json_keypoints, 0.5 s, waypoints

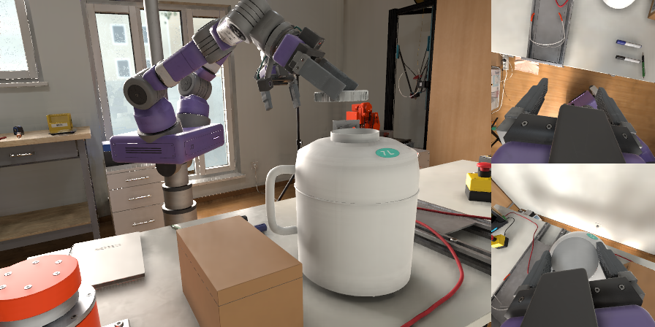R 679 -518 1128, 77 -15 -62, -19 -98 1, 87. L 478 -94 1081, 24 -24 -94, -70 -71 0, 94. Camera 711 -1111 1134, -33 92 -22, 94 33 -5
{"right": {"points": [587.0, -499.9, 1202.2, 689.4, -465.8, 1127.4, 669.1, -570.6, 1128.1]}, "left": {"points": [448.7, -65.2, 1193.3, 438.0, -134.9, 1080.7, 517.9, -53.7, 1080.5]}}

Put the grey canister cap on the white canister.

{"right": {"points": [603.7, -505.7, 1200.7, 705.0, -475.9, 1126.5, 688.5, -569.5, 1127.1]}, "left": {"points": [448.6, -65.1, 1193.5, 437.9, -134.7, 1080.9, 517.8, -53.5, 1080.7]}}
